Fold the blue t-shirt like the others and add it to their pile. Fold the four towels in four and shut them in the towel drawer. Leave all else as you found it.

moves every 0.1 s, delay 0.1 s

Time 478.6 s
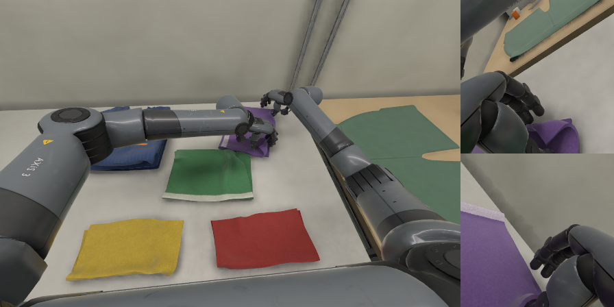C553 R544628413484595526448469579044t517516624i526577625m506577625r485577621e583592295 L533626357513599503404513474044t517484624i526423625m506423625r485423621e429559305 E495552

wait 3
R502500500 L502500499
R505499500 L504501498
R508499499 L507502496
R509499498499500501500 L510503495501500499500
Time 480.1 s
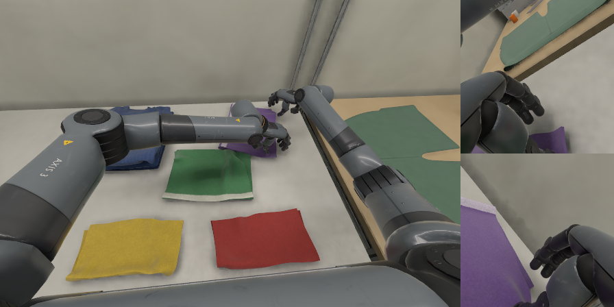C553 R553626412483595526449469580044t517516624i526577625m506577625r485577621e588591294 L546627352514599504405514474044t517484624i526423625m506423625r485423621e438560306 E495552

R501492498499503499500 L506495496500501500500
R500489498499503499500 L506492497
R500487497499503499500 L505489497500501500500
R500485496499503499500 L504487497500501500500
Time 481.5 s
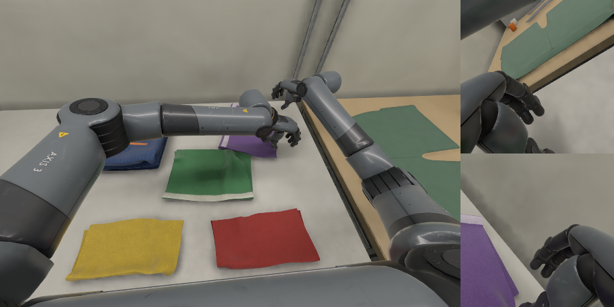C553 R553614409487596524456472585044t517516624i526577625m506577625r485577621e591590292 L550618350514599503404514477044t517484624i526423625m506423625r485423621e439556307 E495552

L494497499500501500500t500505500i501495500m500495500r499494500
L487495497t500509500i501491500m500491500r499491500
L478493495500502501500
L472491493
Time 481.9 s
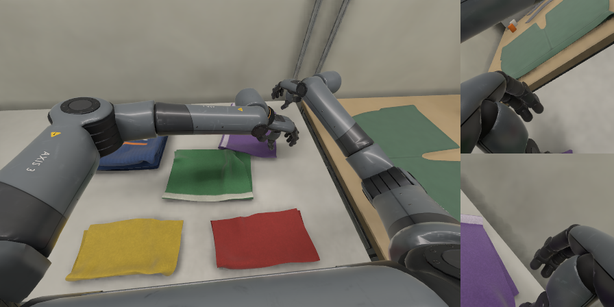C553 R553614409486596524456472585044t517516624i526577625m506577625r485577621e591590292 L544616349513599503403514478059t517491624i527415625m506415625r484415621e433555306 E495552

L468490493499502501500e471488495
L465490492499503501500
L464491491499504501500
L463493490499503502500
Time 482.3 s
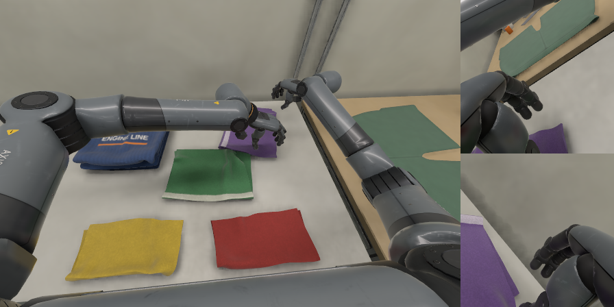C553 R553614410486596524456472585044t517516624i526577625m506577625r485577621e591590292 L529611345512599503402513482062t517492624i527414625m506414625r484414621e419550303 E495552

L463495491499503502500
L462497490499503502500
L463499490499503501500e471494484
L463500490499503501500
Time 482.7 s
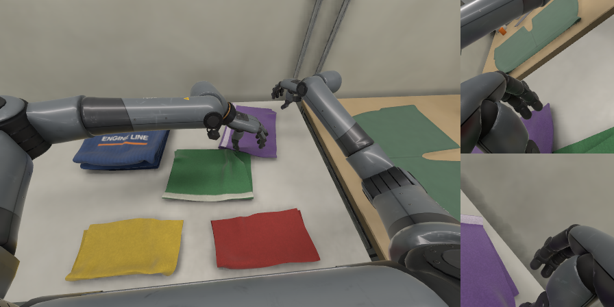C553 R553614410486596524456472585044t517516624i526577625m506577625r485577621e591590292 L513610341510599502401511487062t517492624i527414625m506414625r484414621e406548297 E495552

L462501490499503502500
L462500490499503502500
L462500490499503501500
L463500490499502501500
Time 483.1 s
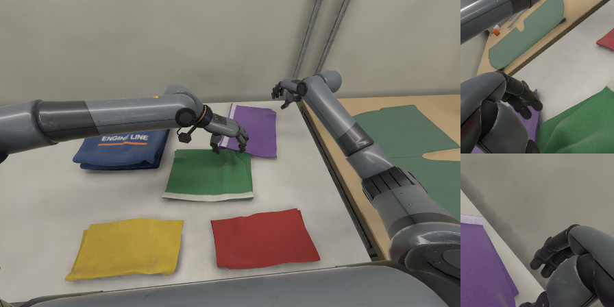C553 R553614410486596524456472585044t517516624i526577625m506577625r485577621e591590292 L496610337509600501401509491062t517492624i527414625m506414625r484414621e395547287 E495552

L466500491499502501500e482493481
L469500491499502501500
L477500493499502501500
L484500495
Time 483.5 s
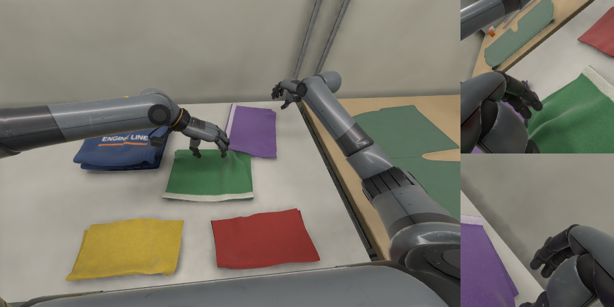C553 R553614410487596525456472585044t517516624i526577625m506577625r485577621e591590292 L483610333508600501401508494062t517492624i527414625m506414625r484414621e387545279 E495552

L491500498500501501500
hold
hold
hold
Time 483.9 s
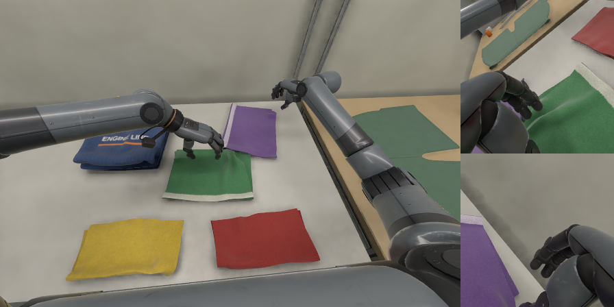C553 R553614410486596524456472585044t517516624i526577625m506577625r485577621e591590292 L481610333507600501400507495062t517492624i527414625m506414625r484414621e386545278 E495552

R497499497499502499500t500495500i500505500m500505500r500505500
R493499494498504499500t500489500i501511500m500511500r499511500
R488500491498506500500t500487500i501512500m500512500r499512500
R486501489497508499500t500491500
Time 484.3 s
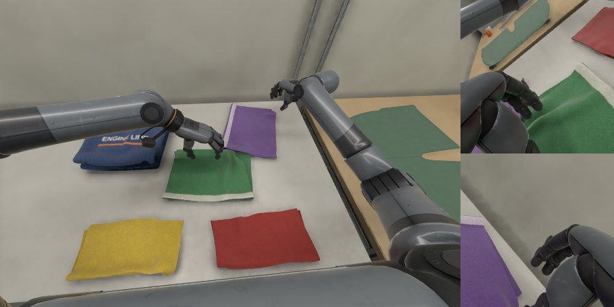C553 R550614407488597523460474588062t517507624i527587625m506586625r484587621e591592291 L481610333507600501400507495062t517492624i527414625m506414625r484414621e386545278 E495552

R484501487496510499500m500504500
R482501486496511499500
R481501486496511499500
R482500487496510499500
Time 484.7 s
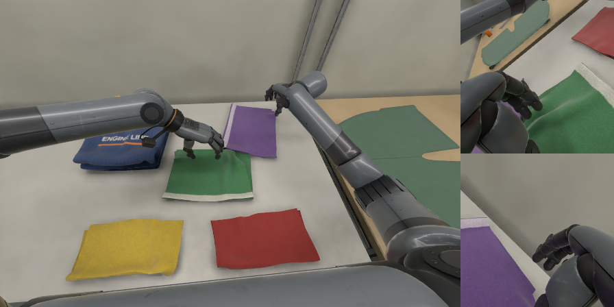C553 R543614401493598519475480595070t517503624i527590625m506590625r484590621e587596290 L481610333507600501400507495062t517492624i527414625m506414625r484414621e386545278 E495552

R483501487496510499500
R483502487496511499500
R483502488496511499500
R483502489496511499500
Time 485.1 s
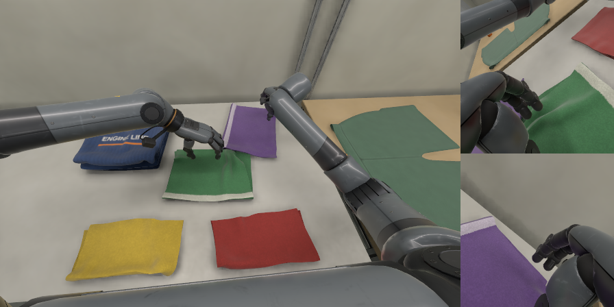C553 R536615395497599514490486599070t517503624i527590625m506590625r484590621e582599290 L481610333507600501400507495062t517492624i527414625m506414625r484414621e386545278 E495552

R484503490496510499500
R485504490496510499500
R485508490496510499500
R486512491496509499500
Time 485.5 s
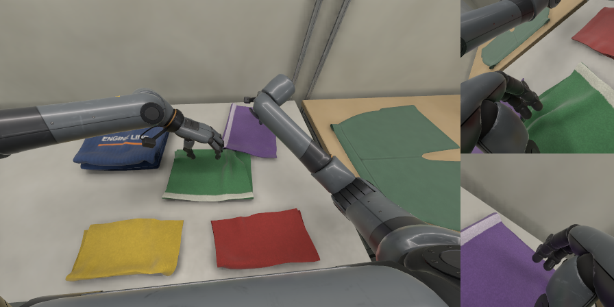C553 R529617391500600508506491599070t517503624i527590625m506590625r484590621e576601291 L481610333507600501400507495062t517492624i527414625m506414625r484414621e386545278 E495552

R487518492496508500500
R488521493497507500500
R492519494498505500500
R495514496499504500500
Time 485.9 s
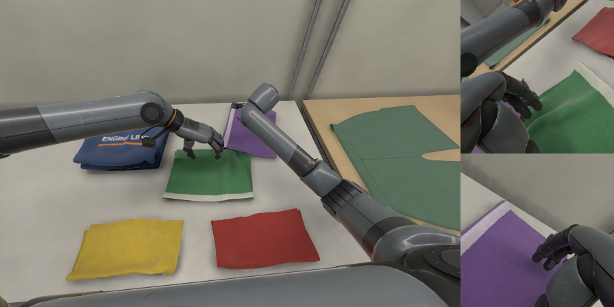C553 R525625387501600504517496599070t517503624i527590625m506590625r484590621e571603291 L481610333507600501400507495062t517492624i527414625m506414625r484414621e386545278 E495552

R497507498
hold
R500500500
hold
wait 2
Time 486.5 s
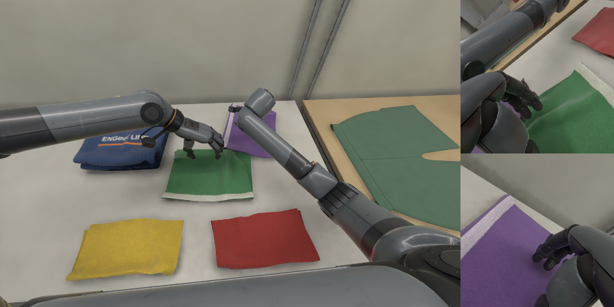C553 R524627387501600504518496598070t517503624i527590625m506590625r484590621e570604290 L481610333507600501400507495062t517492624i527414625m506414625r484414621e386545278 E495552

hold
R500501500
hold
R500501500
R500501500
R500502499
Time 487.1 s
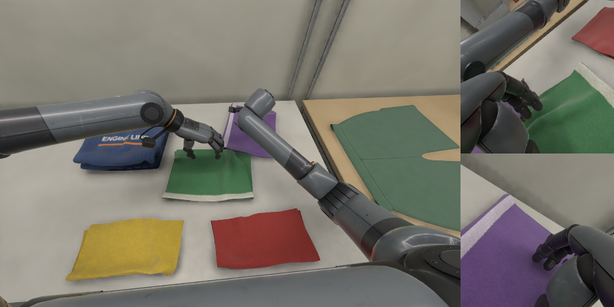C553 R524628387501600504518496598070t517503624i527590625m506590625r484590621e570604290 L481610333507600501400507495062t517492624i527414625m506414625r484414621e386545278 E495552

hold
R500501500
hold
R500501500
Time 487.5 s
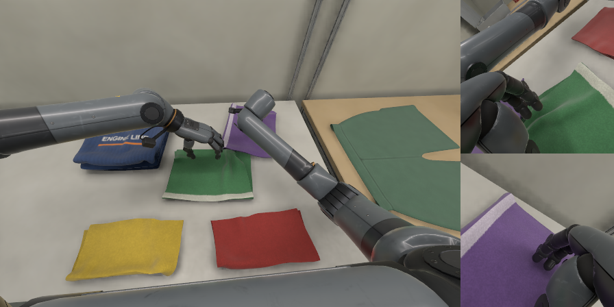C553 R524628387501600504518496598070t517503624i527590625m506590625r484590621e570604290 L481610333507600501400507495062t517492624i527414625m506414625r484414621e386545278 E495552

hold
hold
R500500500
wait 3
R500500500
R500501500
R500502500
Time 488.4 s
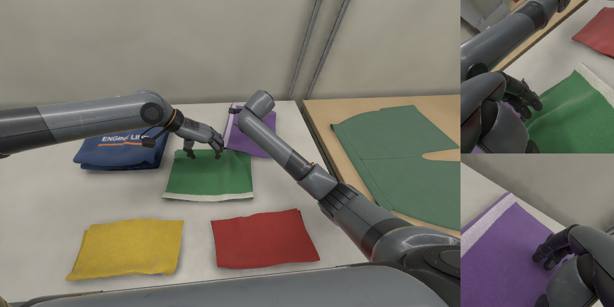C553 R524629387501600504518496598070t517503624i527590625m506590625r484590621e570604290 L481610333507600501400507495062t517492624i527414625m506414625r484414621e386545278 E495552

R500502500
R500502500
hold
R500501500
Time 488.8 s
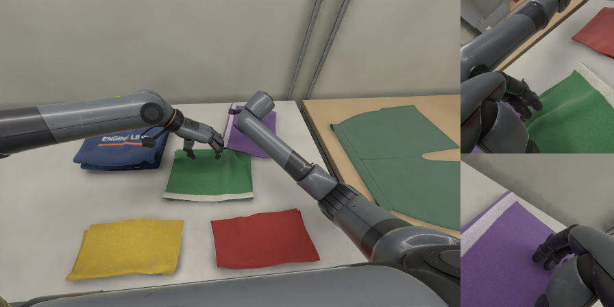C553 R524630387501600504518496598070t517503624i527590625m506590625r484590621e570604290 L481610333507600501400507495062t517492624i527414625m506414625r484414621e386545278 E495552

R500502500
hold
R500502500
hold
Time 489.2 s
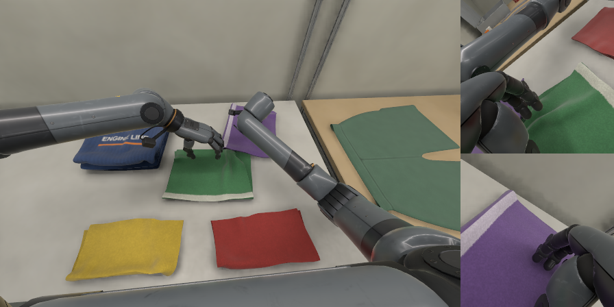C553 R524630387501600504518496598070t517503624i527590625m506590625r484590621e570604289 L481610333507600501400507495062t517492624i527414625m506414625r484414621e386545278 E495552

R501501500
R501501500
hold
hold
hold
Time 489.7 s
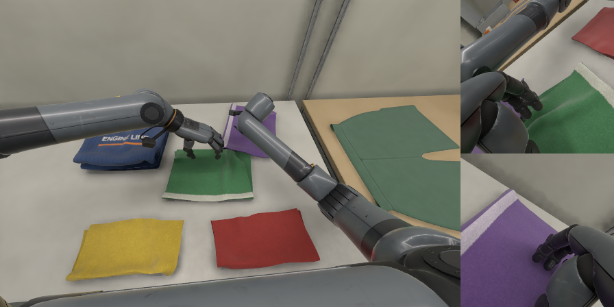C553 R524631387501600504518496598070t517503624i527590625m506590625r484590621e570604289 L481610333507600501400507495062t517492624i527414625m506414625r484414621e386545278 E495552

hold
R500501500
hold
hold
R500501500
hold
R500502500
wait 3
Rt500501500
hold
R499502500
R497502501
R496501502t501501500
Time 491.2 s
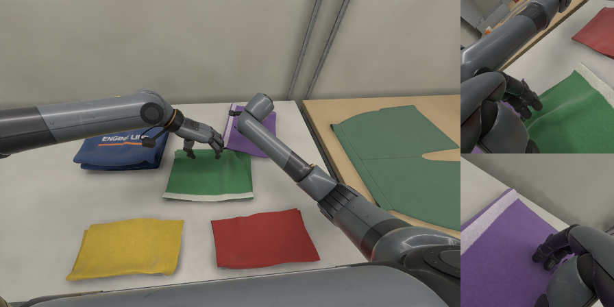C553 R524631387501600503519496598070t516503623i527590625m506590625r484590621e569604290 L481610333507600501400507495062t517492624i527414625m506414625r484414621e386545278 E495552

R495502503
R495502503
R495502502
R494502502
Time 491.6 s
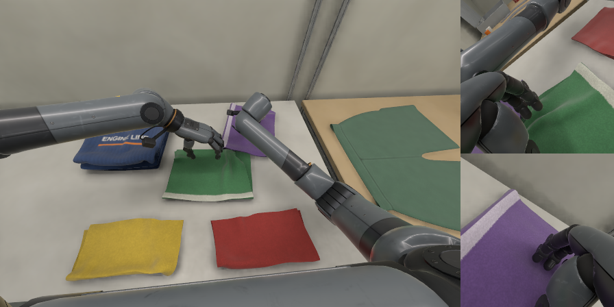C553 R522631388502600503518496598070t516503623i527590625m506590625r484590621e568604291 L481610333507600501400507495062t517492624i527414625m506414625r484414621e386545278 E495552

R494502502
R495502503t502501500
R495502503
R495502502
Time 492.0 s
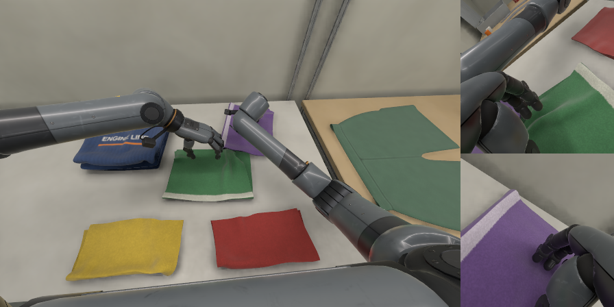C553 R520632389502600503519496598071t516503623i527590625m506590625r484590621e566603292 L481610333507600501400507495062t517492624i527414625m506414625r484414621e386545278 E495552

hold
Rt502501501
Ri500501500
Ri500501499m500500499
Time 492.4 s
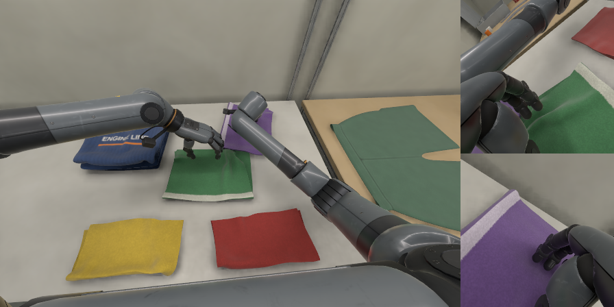C553 R519631390502600504518496598070t517503624i527590625m506590625r484590621e566603292 L481610333507600501400507495062t517492624i527414625m506414625r484414621e386545278 E495552

R499502500t500501500i500501500r500496500 L500502500
R499500500t501515500i499493500m500496500r500495500 L500505500
R499497500500500501500t502531497i499484500m500491500 L501509499
R500495500t503541492i498477498m500487499r500497500 L502512499500501501500
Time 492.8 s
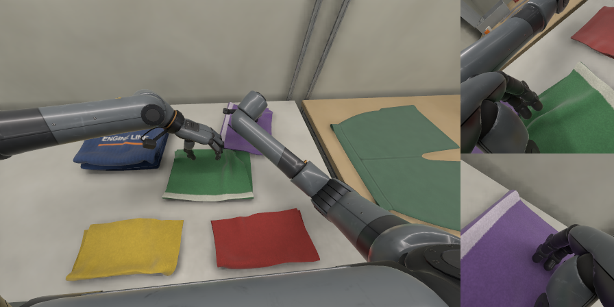C553 R519631390501600503518497598052t517516624i527583625m506586624r484586621e566603292 L481612333507600500400507494062t517492624i527414625m506414625r484414621e386546278 E495552

R500495501t502530492i499481497m500486498r501493500 L503514499500501502500
R499496502t498483502i500505500m500498501r500495500 L504516498500501502500
R496498503499500501500t498467505i502517501m500508501r500503500 L504517497500501501500
R495499504t498467505i502518502m500512502r499507500 L503514498500501501500
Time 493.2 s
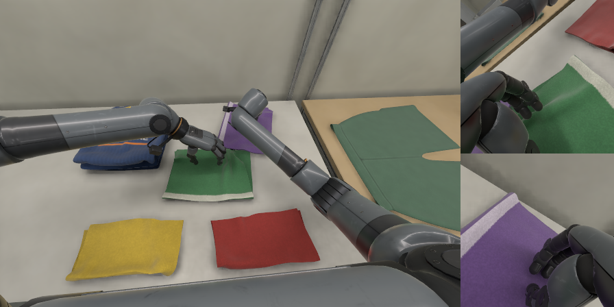C553 R518629390500600503518497598040t517522623i526578624m506579624r484581621e565602293 L482619332505600500400505496062t517492624i527414625m506414625r484414621e388549280 E495552

R497499503500500500500m500508500
Rt500494500
Ri500501500
L500500500
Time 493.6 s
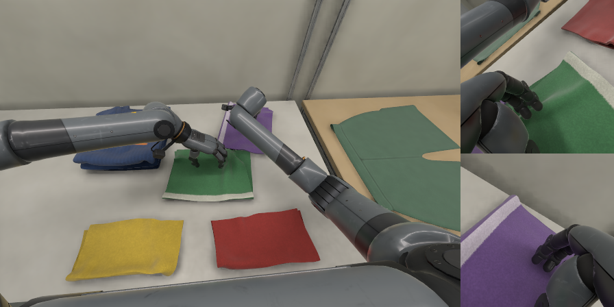C553 R517629391500600503518497598064t517507624i527587625m506587624r484587621e564602294 L483621332504600500400504497062t517492624i527414625m506414625r484414621e388550281 E495552

R500502500 L500502500
R500504500 L500504500
R500504500 L500505500
R500504500 L500504499
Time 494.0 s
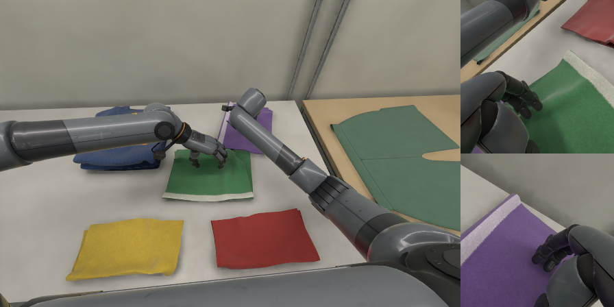C553 R518630391500600503519497598064t517507624i527587625m506587624r484587621e564602293 L483622332504600500400504497062t517492624i527414625m506414625r484414621e389550281 E495552

R500504500 L501504499
R500504500 L501504500
R500504500 L500504500
R500504500 L500505500
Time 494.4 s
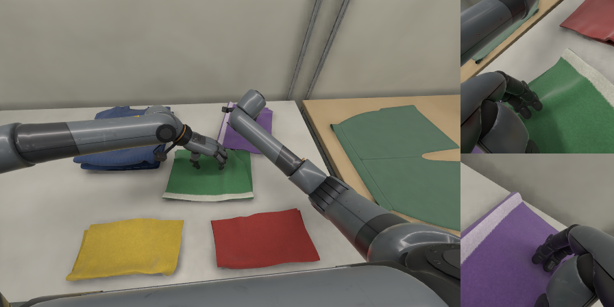C553 R517632391500600503518497598064t517506624i527587625m506587624r484587621e564602293 L483624332504600500400504497062t517492624i527414625m506414625r484414621e389551281 E495552

R500504500 L500505500
R500504500 L500504501
hold
hold
